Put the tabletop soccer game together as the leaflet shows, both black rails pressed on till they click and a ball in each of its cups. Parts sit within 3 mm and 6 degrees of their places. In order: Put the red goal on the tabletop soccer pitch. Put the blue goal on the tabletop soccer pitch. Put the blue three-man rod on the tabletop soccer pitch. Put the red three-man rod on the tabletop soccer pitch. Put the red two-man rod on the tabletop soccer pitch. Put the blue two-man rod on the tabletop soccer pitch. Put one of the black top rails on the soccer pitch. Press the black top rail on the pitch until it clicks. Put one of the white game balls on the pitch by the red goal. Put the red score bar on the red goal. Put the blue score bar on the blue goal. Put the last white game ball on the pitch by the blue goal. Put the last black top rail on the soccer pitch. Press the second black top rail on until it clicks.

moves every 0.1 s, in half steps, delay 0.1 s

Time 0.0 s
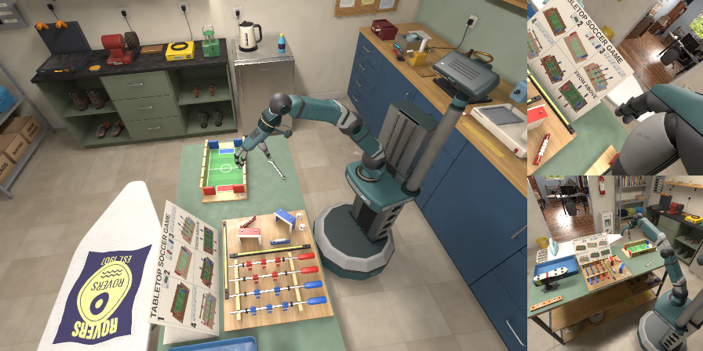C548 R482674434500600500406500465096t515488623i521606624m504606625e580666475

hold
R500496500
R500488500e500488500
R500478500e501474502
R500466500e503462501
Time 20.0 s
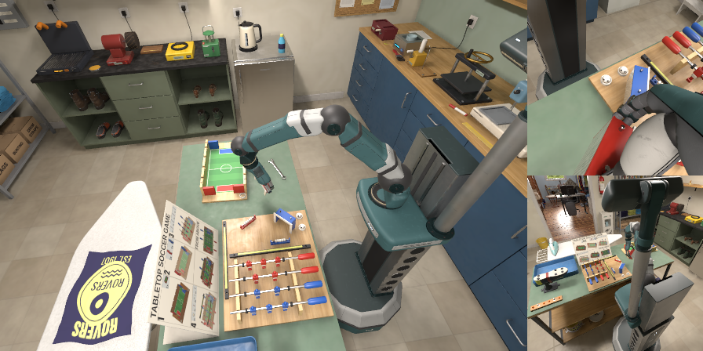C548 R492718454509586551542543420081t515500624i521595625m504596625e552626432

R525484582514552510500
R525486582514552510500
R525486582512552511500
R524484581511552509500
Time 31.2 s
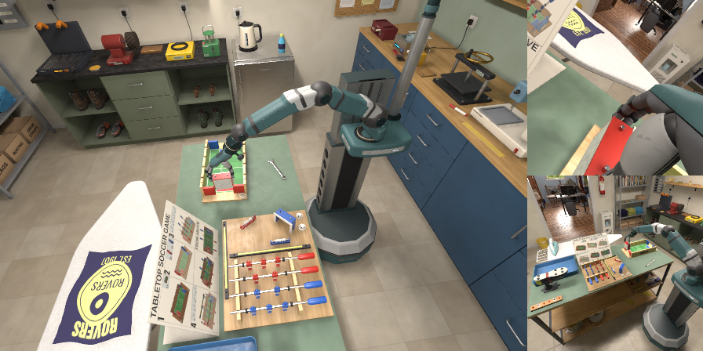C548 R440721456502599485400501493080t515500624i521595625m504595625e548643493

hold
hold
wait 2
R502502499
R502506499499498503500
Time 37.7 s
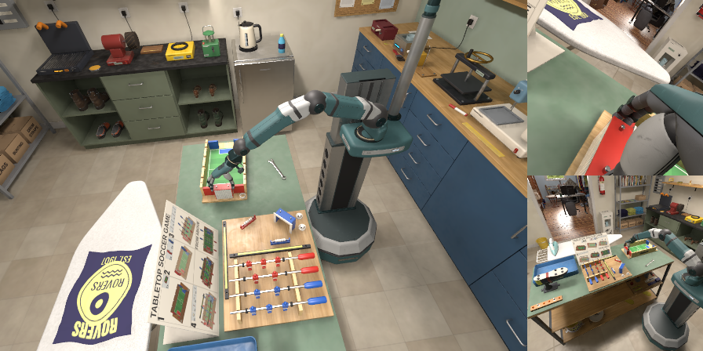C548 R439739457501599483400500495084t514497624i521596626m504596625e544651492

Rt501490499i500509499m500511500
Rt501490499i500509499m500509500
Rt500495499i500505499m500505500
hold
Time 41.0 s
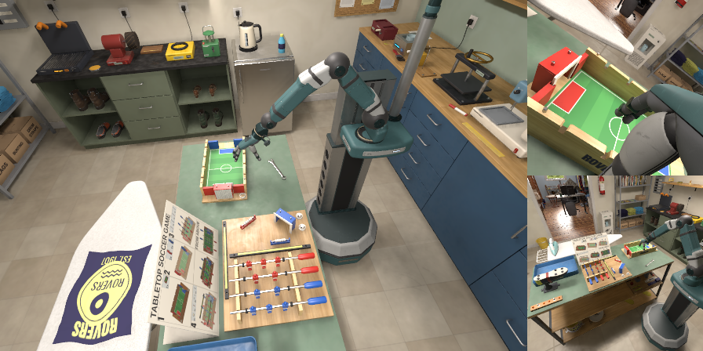C548 R469729491500600491400500504096t515488623i521606624m504606625e565620502

B536500498
B542500497
B549500497
B554500497
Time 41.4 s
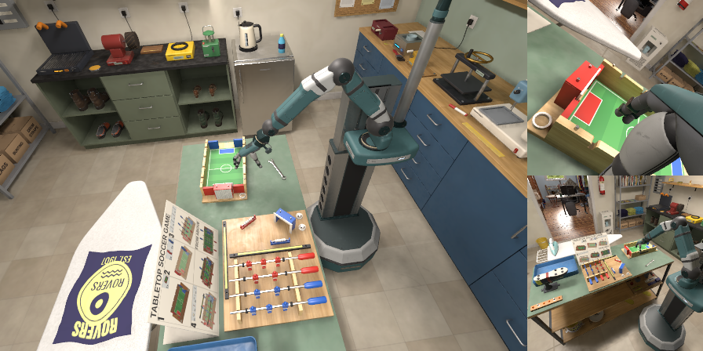C548 R471729476500600491400500504096t515488623i521606624m504606625e567620486

B559500498
B563500498
B567500498
B570500498
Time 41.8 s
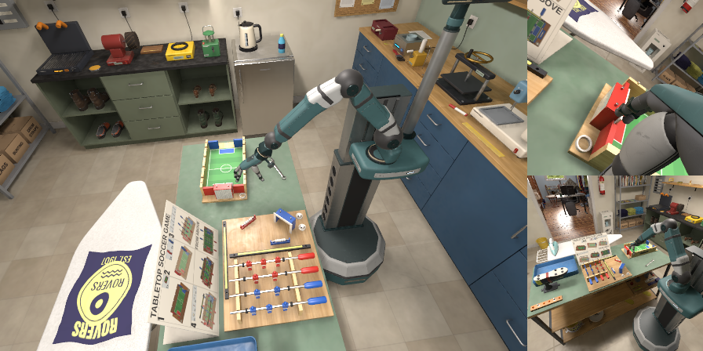C548 R473729453500600491400500505096t515488623i521606624m504606625e570620461

B573500498
B575500497
B577499497
B578499497
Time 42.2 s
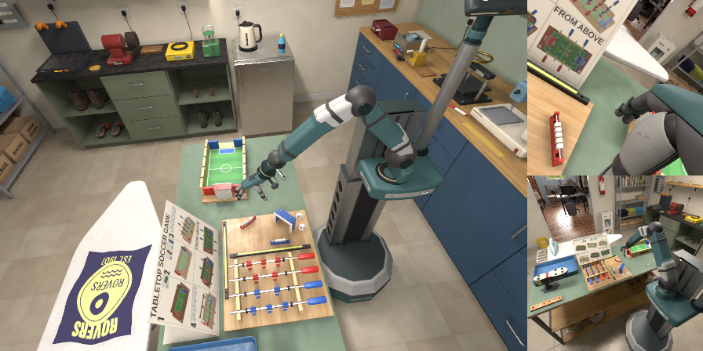C548 R476729424500600491400500505096t515488623i521606624m504606625e573620431

B579500499
B578500500
B576500499
B574500498
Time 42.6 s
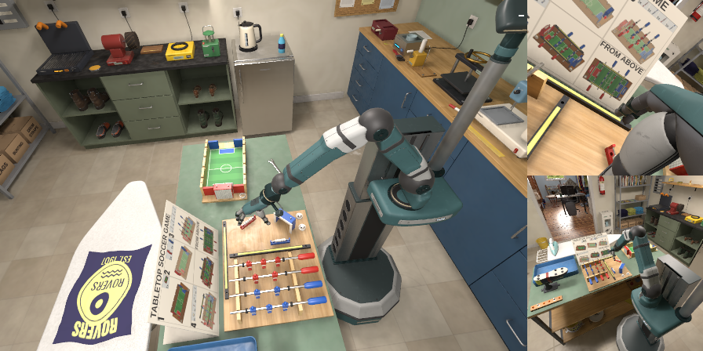C548 R479729389500600491400500506096t515488623i521606624m504606625e576620400

B572500498
B569500498
B566500498
B562500498
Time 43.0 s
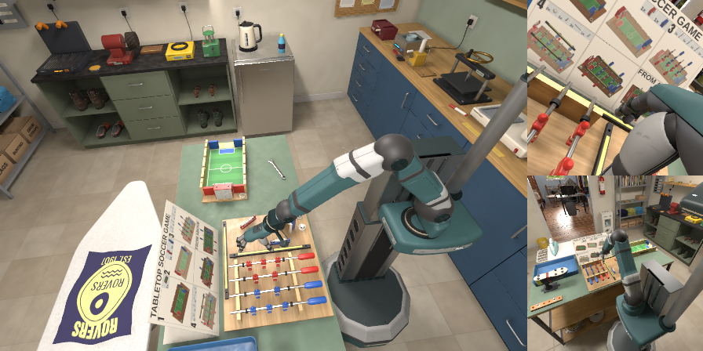C548 R482729364500600491400500506096t515488623i521606624m504606625e579620372

B557500498
B552500498
B547500498
B540500499
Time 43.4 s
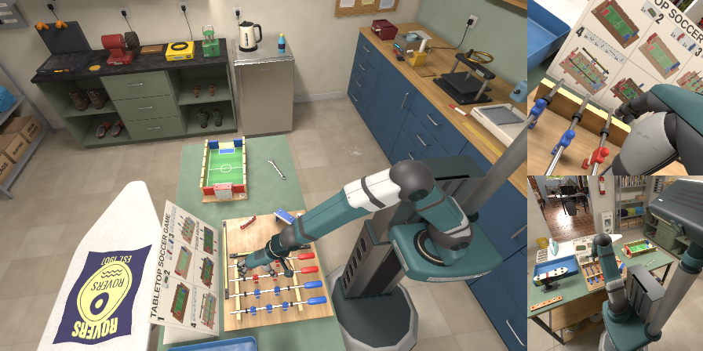C548 R483729342500600491400500507096t515488623i521606624m504606625e580620350

B534500499
B528500499
B521500499
B514500500
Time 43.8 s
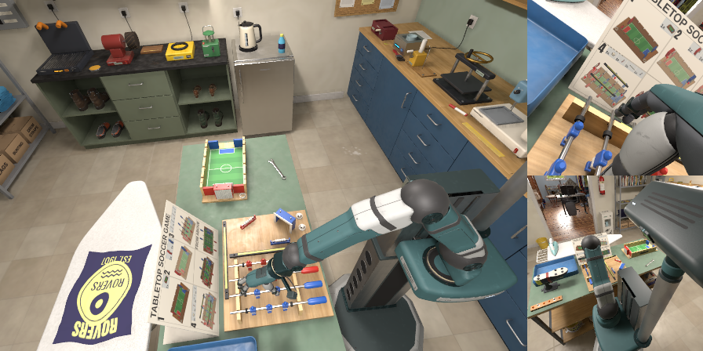C548 R484729330499600491400500507096t515488623i521606624m504606625e581620338

hold
B502500496
B500500485
B500500469
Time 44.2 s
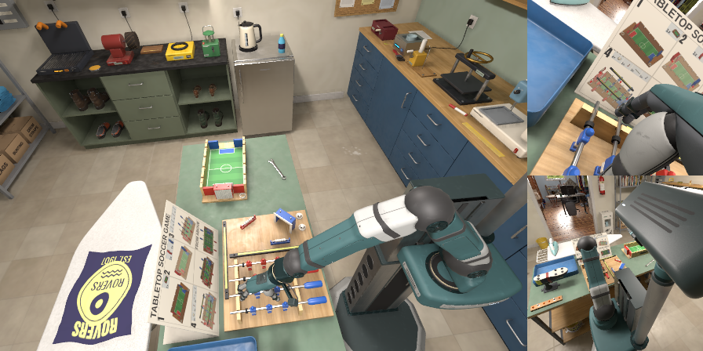C548 R484729329499600491400500508096t515488623i521606624m504606625e581620337

R500500500 B500500454
R499498503499502498500 B500500442
R499498503 B500500432
R501500502 B500500425
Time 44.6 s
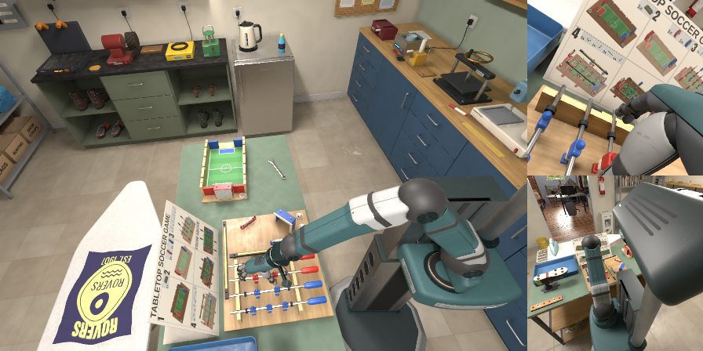C548 R482728354499600491403501525096t515488623i521606624m504606625e579620346

B500500422
B500500423
B500500427
B500500434
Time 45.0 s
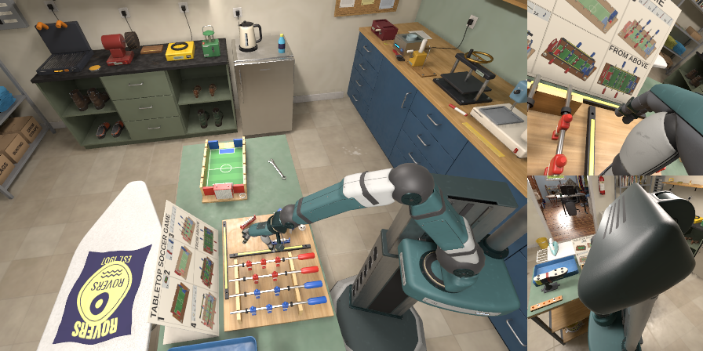C548 R485729383497600491410501543096t515488623i521606624m504606625e579620359

B500500444
B500500456
B500500470
R499500498 B500500485
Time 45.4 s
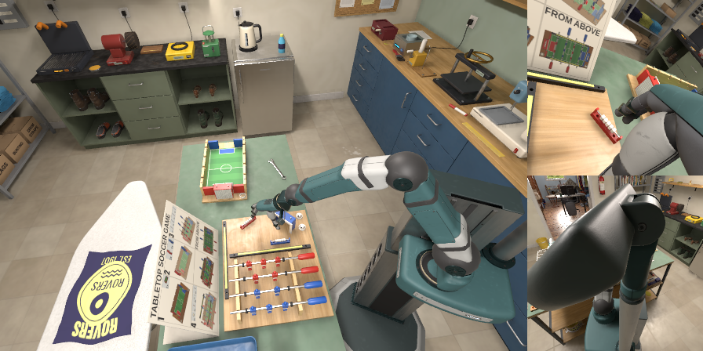C548 R491729405496600492417501556096t515488623i521606624m504606625e580620366

R498500497
hold
hold
hold
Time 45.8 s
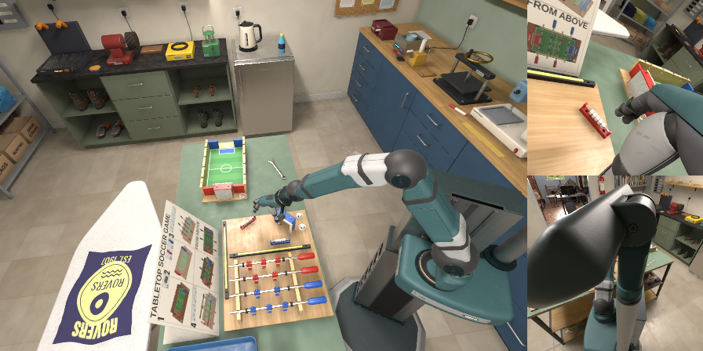C548 R492729407495600492418501557096t515488623i521606624m504606625e580620366

R539504515500506500500 B500500500
R578508529502510499500
R601510538503514501500
R592510536503514501500
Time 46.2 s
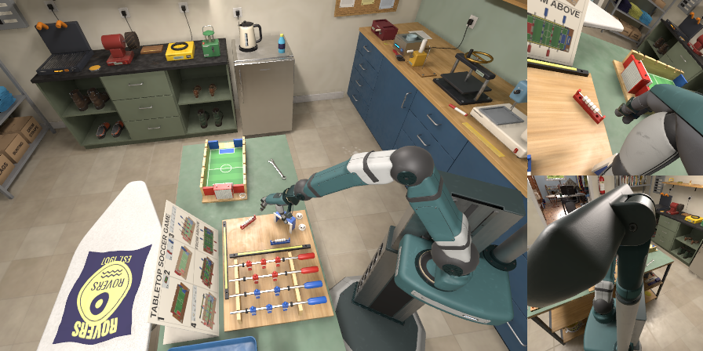C548 R504730412495600493422500562096t515488623i521606624m504606625e586616367

R559508523
R524504510
hold
hold
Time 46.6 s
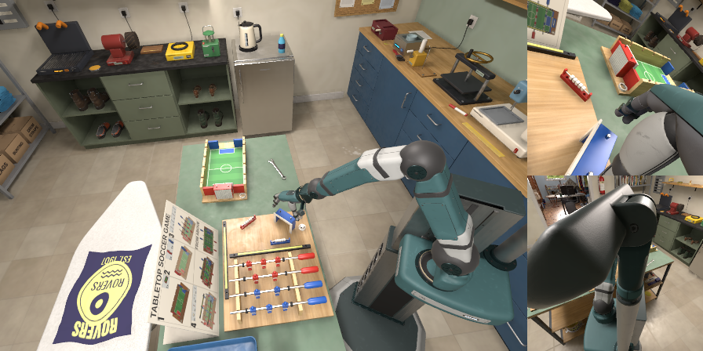C548 R512731414494600494424500565096t515488623i521606624m504606625e589615368

hold
hold
R500518500
R500534500
R498540501
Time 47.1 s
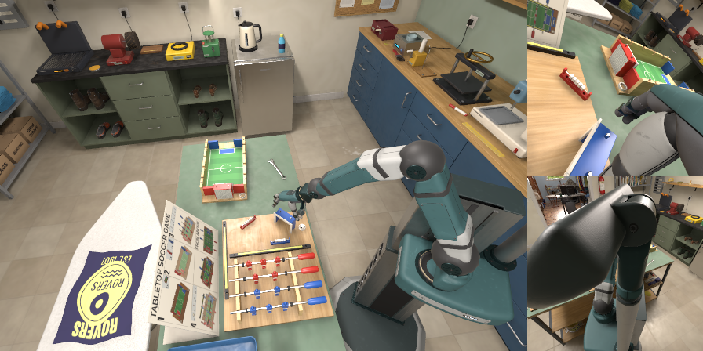C548 R512733415495600494424500565096t515488623i521606624m504606625e587616369

R498534501
R500520500
hold
hold
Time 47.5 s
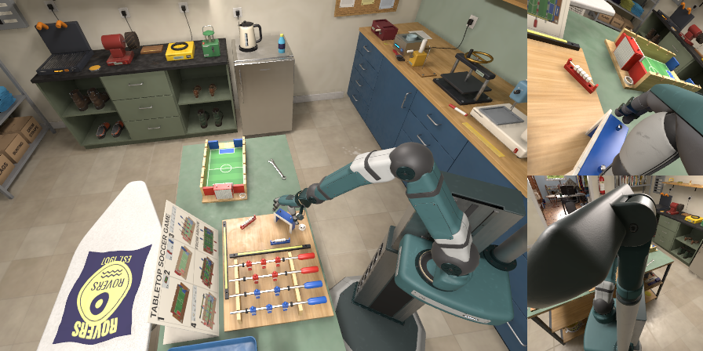C548 R512739415495600494424500565096t515488623i521606624m504606625e585618371

R500500500
Rt500507502i500495501m500495500
hold
Rt501507501i500493501m500495500
Ri500495500m500495500
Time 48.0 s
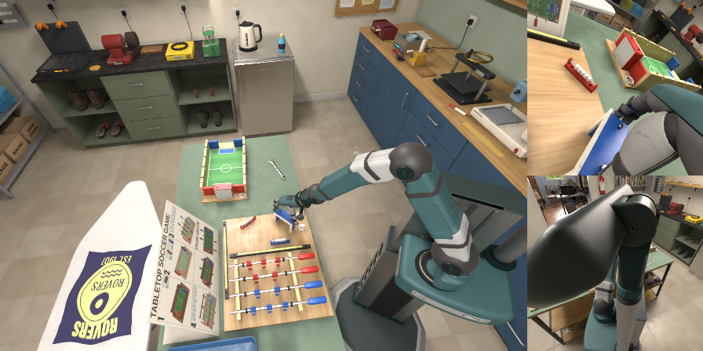C548 R512739415495600494424500565093t515493624i521600625m504602625e585618371

Rt501500500i500495500m500495500
Rt500497500i500501500m500495500
Rm500495500
Rm500495500
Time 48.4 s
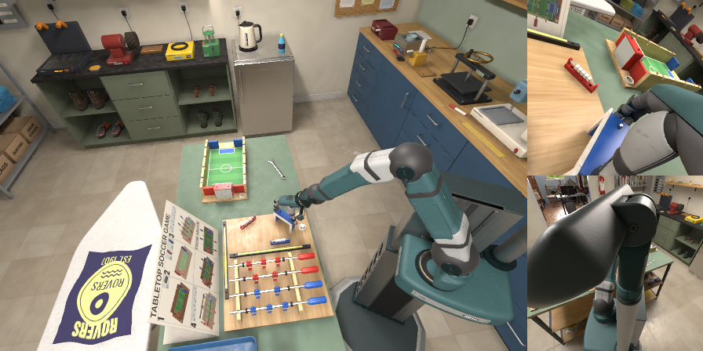C548 R512739415495600494424500565089t515493625i521598626m504596625e585618371

Rm500495500
Rm500495500
Rt500504501i500498500m500499500
Rt500513503i500494501m500498500
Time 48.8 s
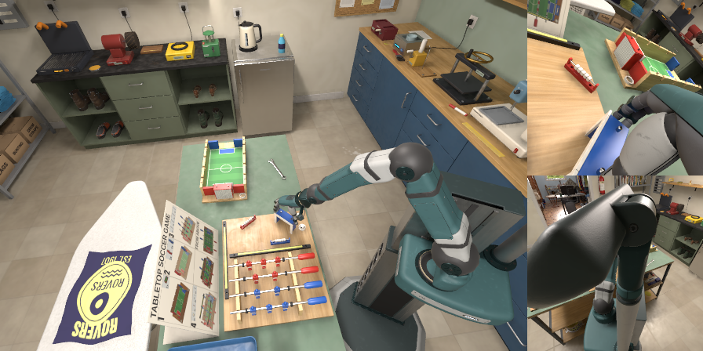C548 R512739415495600494424500565089t515491624i521598626m504591625e585618371

Rt500520504i500490502m500496500
Rt500519503i500490502m500493500
R500498500m500491499
R500488500t500516502m500490499
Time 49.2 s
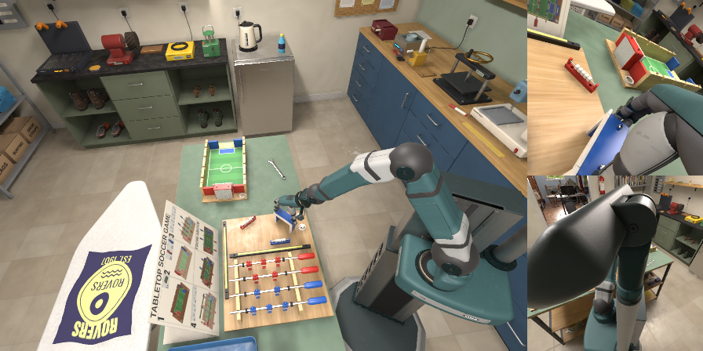C548 R512739415495600494424500565083t516496625i521594627m504594626e585618371

R497474499t499515502i500491501
R481458494500496500500
R462448487500494500500
R443442481500490500500
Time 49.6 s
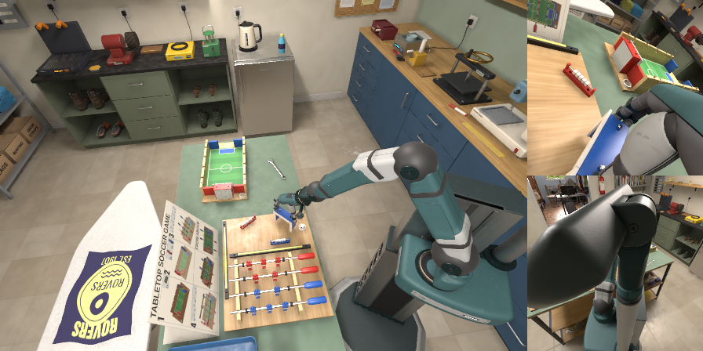C548 R508731414495600494423500563082t515496625i521593627m504593625e587616368

R433440476500488500500
R428440472500488500500
R426440470500490500500
R425440471500490500500
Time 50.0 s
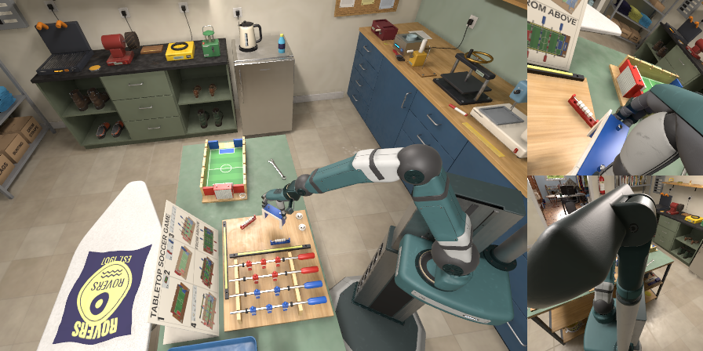C548 R496721409496600493418500558082t515496625i521593627m504593625e585616364

R426440473500490500500
R434448475500490500500
R447456478
R468474485499496503500
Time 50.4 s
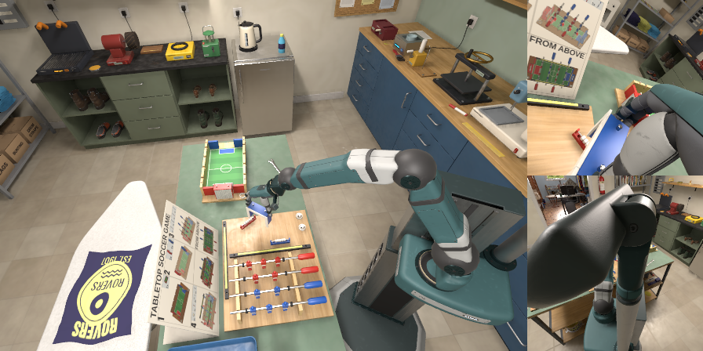C548 R482709404497600493414501552082t515496625i521593627m504593625e581617363

R487490495
hold
R499500498500500500500
hold
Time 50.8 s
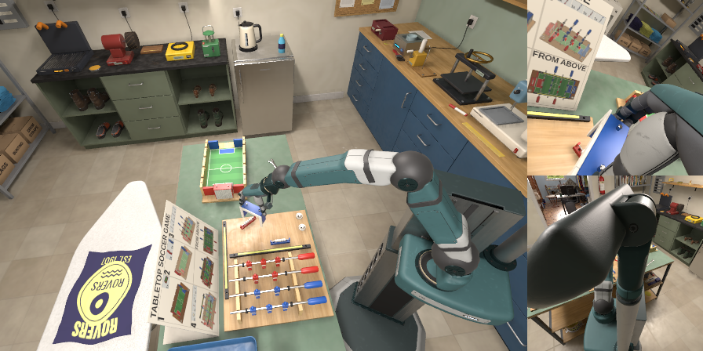C548 R479707403496600493414500551082t515496625i521593627m504593625e581618362

hold
B500500507
B500500520
R501500497 B500500537
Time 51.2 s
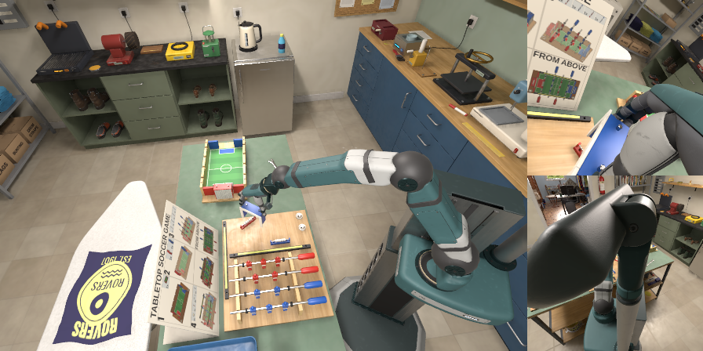C548 R478707401496600493413500550082t515496625i521593627m504593625e581618361

B500500551
R501498497 B500500562
B500500570
B500500576
